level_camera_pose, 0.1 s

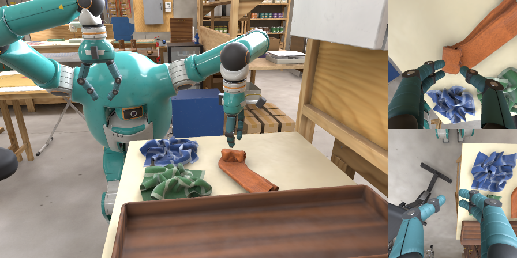R -255 207 749, 0 100 0, 98 0 18, 24, tips 0 -22 145, 12 20 146, -12 20 146. L 111 337 728, 4 100 9, -35 10 -93, 28, tips 0 23 145, 12 -22 147, -12 -22 147. Base. Camera 1219, 0 39 92, 100 1 0
R436552437500600500598500518024t500500500i500500500m500500500 L528584432504600509465510407028t500500500i500500500m500500500 B500500500

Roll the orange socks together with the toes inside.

R436552437500600500598500518025 L529584436498600494467493406028t500501500i500499500
